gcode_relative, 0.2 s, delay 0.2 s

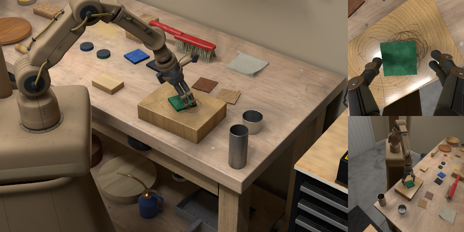R 465 94 972, 35 8 -93, 31 -95 3, 75, tips 0 -45 122, 10 44 123, -10 44 123. Camera 320 -1280 1986, 6 78 -62, 99 -10 -3

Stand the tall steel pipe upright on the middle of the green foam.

G91 G1 X18.5 Y-34.8 Z17.0 A0.6 B-1.4 C-5.8 S76.0
